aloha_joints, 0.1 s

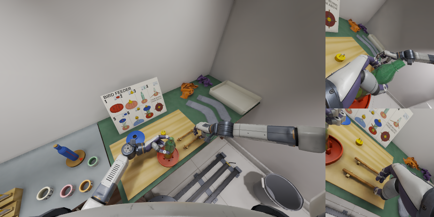R joints 73 60 -115 106 -144 24 -133, 492 -242 78, 0 0 -100, 84 54 0, 20, tips 15 29 124, 24 64 125, 6 64 125, -10 40 66, -22 39 59. L joints -4 12 -20 95 97 -54 -2, 386 -42 145, -37 -92 -7, -93 37 3, 52, tips 16 -13 124, 23 -80 126, 6 -80 125, -10 -43 56, -22 -41 51. Torso joints 800. Base. Head -1 47. Camera 130 -1 731, 68 -1 -73, -1 -100 0
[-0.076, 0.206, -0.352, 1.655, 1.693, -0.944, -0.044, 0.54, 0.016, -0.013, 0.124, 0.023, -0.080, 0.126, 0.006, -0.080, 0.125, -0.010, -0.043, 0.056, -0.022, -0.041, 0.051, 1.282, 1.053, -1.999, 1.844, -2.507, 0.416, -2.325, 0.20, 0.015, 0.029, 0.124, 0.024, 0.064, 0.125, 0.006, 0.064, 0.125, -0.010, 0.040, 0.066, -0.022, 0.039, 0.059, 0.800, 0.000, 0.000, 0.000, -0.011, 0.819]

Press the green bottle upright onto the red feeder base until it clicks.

[-0.062, 0.228, -0.371, 1.625, 1.761, -0.933, -0.069, 0.39, 0.018, -0.049, 0.115, 0.022, -0.061, 0.122, 0.006, -0.062, 0.121, -0.010, -0.043, 0.056, -0.021, -0.041, 0.052, 1.282, 1.053, -2.000, 1.844, -2.506, 0.416, -2.326, 0.20, 0.015, 0.029, 0.124, 0.024, 0.064, 0.125, 0.007, 0.064, 0.125, -0.010, 0.040, 0.067, -0.021, 0.039, 0.060, 0.799, 0.000, 0.000, 0.000, -0.009, 0.820]
